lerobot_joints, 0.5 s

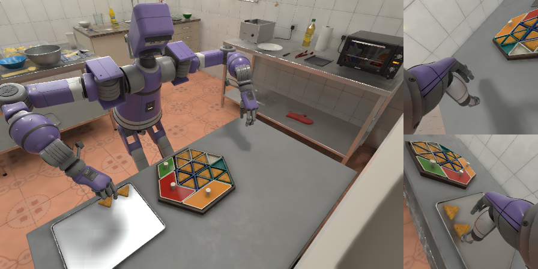R joints 97 106 -88 120 105 -40 -29, 363 -385 939, -1 2 -100, 83 55 0, 39, tips 15 9 125, 15 84 126, 6 44 74, -10 40 65. L joints 93 88 -66 126 78 -56 21, 438 299 1008, 0 0 -100, -94 35 0, 50, tips 15 -15 125, 24 -79 126, 7 -79 125, -10 -40 66. Torso joints 433. Base. Camera 949 -449 1602, -58 53 -62, 66 75 2
{"right_j1.pos": 96.8, "right_j2.pos": 105.5, "right_j3.pos": -87.9, "right_j4.pos": 119.7, "right_j5.pos": 105.3, "right_j6.pos": -39.7, "right_j7.pos": -29.2, "right_grip.pos": 41, "right_thumb_x.pos": 14.8, "right_thumb_y.pos": 9.3, "right_thumb_z.pos": 124.8, "right_index_x.pos": 14.6, "right_index_y.pos": 84.0, "right_index_z.pos": 125.6, "right_middle_x.pos": 6.2, "right_middle_y.pos": 43.5, "right_middle_z.pos": 73.9, "right_ring_x.pos": -10.1, "right_ring_y.pos": 40.4, "right_ring_z.pos": 65.5, "left_j1.pos": 93.5, "left_j2.pos": 88.4, "left_j3.pos": -66.3, "left_j4.pos": 126.3, "left_j5.pos": 78.3, "left_j6.pos": -56.4, "left_j7.pos": 20.8, "left_grip.pos": 52, "left_thumb_x.pos": 15.0, "left_thumb_y.pos": -14.5, "left_thumb_z.pos": 124.6, "left_index_x.pos": 24.1, "left_index_y.pos": -79.3, "left_index_z.pos": 125.9, "left_middle_x.pos": 6.5, "left_middle_y.pos": -79.1, "left_middle_z.pos": 125.5, "left_ring_x.pos": -10.1, "left_ring_y.pos": -40.0, "left_ring_z.pos": 65.9, "t1.pos": 433.4, "forward.pos": 0.0, "left.pos": 0.0, "turn_left.pos": 0.0}

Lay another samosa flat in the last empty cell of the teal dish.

{"right_j1.pos": 95.3, "right_j2.pos": 105.6, "right_j3.pos": -89.9, "right_j4.pos": 117.4, "right_j5.pos": 104.4, "right_j6.pos": -36.0, "right_j7.pos": -29.9, "right_grip.pos": 42, "right_thumb_x.pos": 14.8, "right_thumb_y.pos": 9.3, "right_thumb_z.pos": 124.8, "right_index_x.pos": 14.6, "right_index_y.pos": 84.2, "right_index_z.pos": 125.6, "right_middle_x.pos": 6.2, "right_middle_y.pos": 43.5, "right_middle_z.pos": 74.0, "right_ring_x.pos": -10.1, "right_ring_y.pos": 40.0, "right_ring_z.pos": 65.0, "left_j1.pos": 93.5, "left_j2.pos": 88.4, "left_j3.pos": -66.3, "left_j4.pos": 126.3, "left_j5.pos": 78.3, "left_j6.pos": -56.5, "left_j7.pos": 20.9, "left_grip.pos": 51, "left_thumb_x.pos": 15.1, "left_thumb_y.pos": -14.3, "left_thumb_z.pos": 124.6, "left_index_x.pos": 24.1, "left_index_y.pos": -79.4, "left_index_z.pos": 125.9, "left_middle_x.pos": 6.2, "left_middle_y.pos": -79.0, "left_middle_z.pos": 125.4, "left_ring_x.pos": -10.1, "left_ring_y.pos": -39.9, "left_ring_z.pos": 65.9, "t1.pos": 433.4, "forward.pos": -0.1, "left.pos": 0.0, "turn_left.pos": 0.0}
